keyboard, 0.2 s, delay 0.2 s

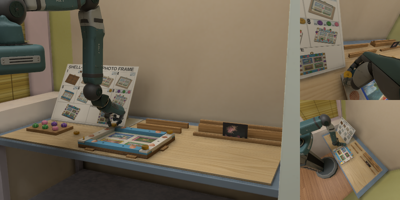R -169 406 1533, -20 85 48, 95 3 32, 9, tips 13 30 123, 16 64 125, 6 45 63. Base. Camera 1259, 0 19 98, 100 1 0

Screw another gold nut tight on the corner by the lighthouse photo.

> z12 thumb 0 -8 0 index -1 7 0 middle 0 0 2
